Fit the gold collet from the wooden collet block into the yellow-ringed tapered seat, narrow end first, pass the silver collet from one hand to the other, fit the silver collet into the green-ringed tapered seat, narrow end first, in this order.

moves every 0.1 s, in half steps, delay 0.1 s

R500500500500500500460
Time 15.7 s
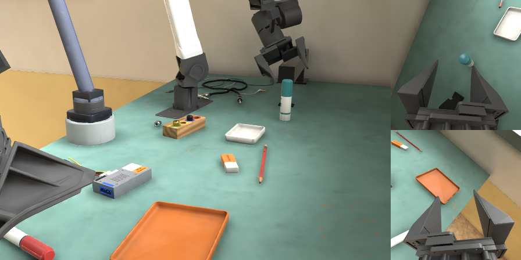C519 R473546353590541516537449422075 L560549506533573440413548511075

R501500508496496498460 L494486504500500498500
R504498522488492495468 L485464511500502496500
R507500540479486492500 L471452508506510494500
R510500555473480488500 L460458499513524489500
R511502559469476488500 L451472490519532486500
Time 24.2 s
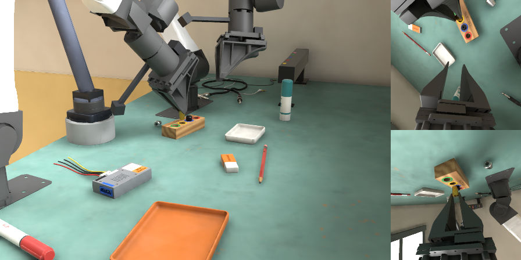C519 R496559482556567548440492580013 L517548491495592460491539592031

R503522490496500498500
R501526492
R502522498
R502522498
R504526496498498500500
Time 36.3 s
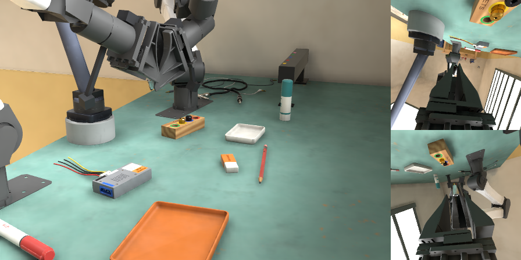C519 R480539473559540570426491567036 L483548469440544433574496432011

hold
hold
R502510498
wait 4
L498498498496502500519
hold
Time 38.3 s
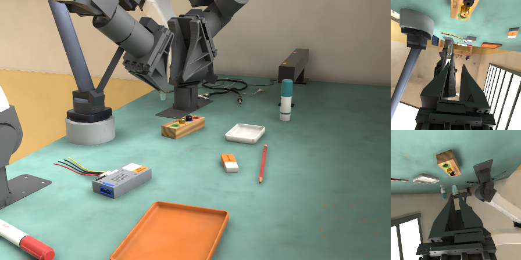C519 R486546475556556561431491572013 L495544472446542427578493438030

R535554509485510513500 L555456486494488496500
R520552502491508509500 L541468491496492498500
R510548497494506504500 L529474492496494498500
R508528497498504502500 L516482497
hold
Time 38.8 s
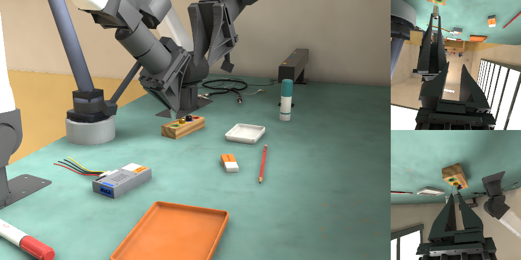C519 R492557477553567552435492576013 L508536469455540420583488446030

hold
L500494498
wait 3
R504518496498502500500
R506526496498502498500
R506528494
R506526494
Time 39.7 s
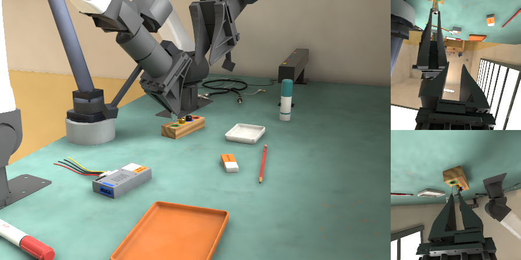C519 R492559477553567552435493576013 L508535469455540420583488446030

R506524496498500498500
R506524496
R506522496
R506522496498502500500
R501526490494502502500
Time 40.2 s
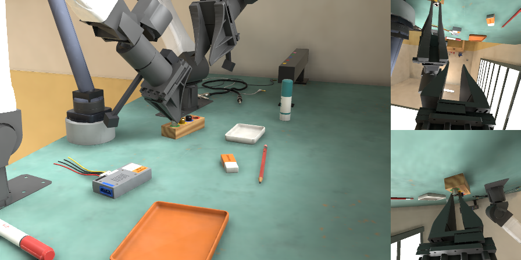C519 R493563477554567552435493576013 L508535469455540420583488446030

R495530484492502505500
R490538479489500507500
R488542475487502509500
R495524484492502505500
R504504494498502500500
R506502494
R506502496498502500500
hold
hold
R504502496498502500511
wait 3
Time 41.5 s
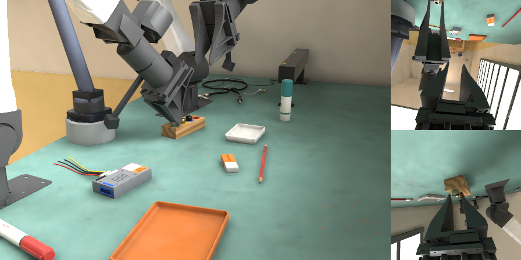C519 R493564477554567552435493576024 L508535469455540420583488446030

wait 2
R504474498500502498500
R502446498502500498521
R491420491
R477408486
R476416482
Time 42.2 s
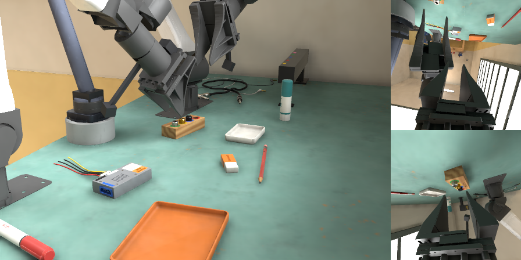C519 R491556475553567551435493576045 L508535469455540420583488446030

R479436486
R487462491504502498500
hold
hold
hold
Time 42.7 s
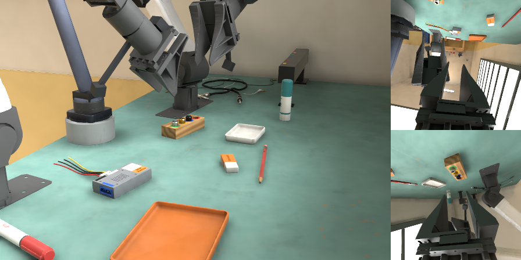C519 R488546473554566552435493576045 L508535469455540420583488446030

hold
hold
hold
hold
hold
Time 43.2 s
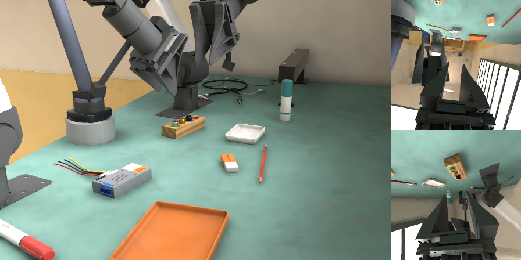C519 R488546473554566552435493576045 L508535469455540420583488446030

hold
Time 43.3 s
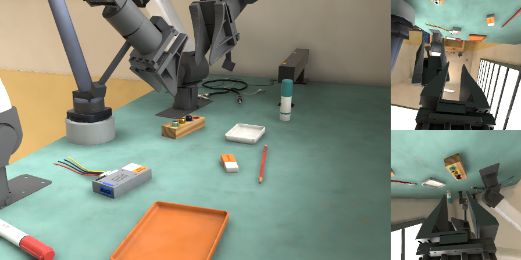C519 R488546473554566552435493576045 L508535469455540420583488446030

hold
hold
hold
hold
hold
hold
hold
hold
hold
hold
hold
hold
hold
hold
hold
hold
hold
hold
hold
hold
hold
hold
hold
hold
hold
hold
hold
hold
hold
hold
hold
hold
hold
hold
hold
hold
hold
hold
hold
hold
hold
hold
hold
hold
hold
hold
hold
hold
hold
hold
hold
hold
R498490498
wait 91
done
